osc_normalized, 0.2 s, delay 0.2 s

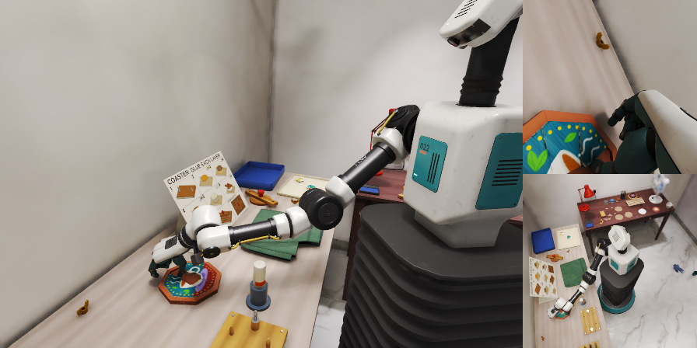R 692 -160 26, 7 -25 -96, 100 5 6, 32, tips 15 14 124, 15 79 125, 6 44 74, -10 40 66, -22 39 60. Base. Camera 524 539 588, -13 -93 -34, -99 12 4

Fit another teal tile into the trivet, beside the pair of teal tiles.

[-0.004, -0.010, 0.052, 0.000, 0.000, 0.000, 0.33, 0.000, 0.000, 0.000, 0.000, 0.000, 0.000, 0.000, 0.000, 0.000, 0.000, 0.000, 0.000, 0.000, 0.000, 0.000, 0.000, 0.000, 0.000]
